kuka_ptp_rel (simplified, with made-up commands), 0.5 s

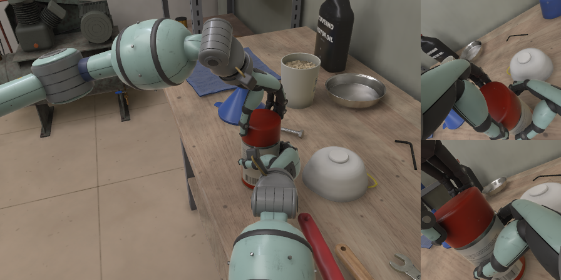R joints 58 28 -58 83 -123 30 -103, 703 -3 78, 12 89 -43, 99 -13 0, 80, tips 15 -1 125, 21 94 126, 4 94 125, -13 92 121. L joints 93 7 -75 62 55 -84 52, 704 1 165, -1 4 -100, -100 0 1, 83, tips 16 3 124, 21 -96 125, 4 -95 125, -12 -89 122. Torso joints 362. Camera 268 -455 593, 44 67 -60, 80 -59 -6

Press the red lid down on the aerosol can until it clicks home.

R: PTP_REL {A1 -0.02, A2 0.00, A3 -0.04, A4 -0.14, A5 0.17, A6 -0.12, A7 -0.17}
R: GRIP(65.4)
R: SET_ring({ring_x 0.9, ring_y -0.2, ring_z -0.1})
L: PTP_REL {A1 2.63, A2 -0.43, A3 -0.63, A4 -2.20, A5 -1.85, A6 3.91, A7 -0.17}
L: GRIP(95.7)
L: SET_thumb({thumb_x -0.1, thumb_y 6.8, thumb_z -0.1})
L: SET_index({index_x 0.1, index_y -8.0, index_z -0.1})
L: SET_middle({middle_x 0.0, middle_y -7.7, middle_z -0.1})
L: SET_ring({ring_x -0.1, ring_y -13.0, ring_z 0.1})
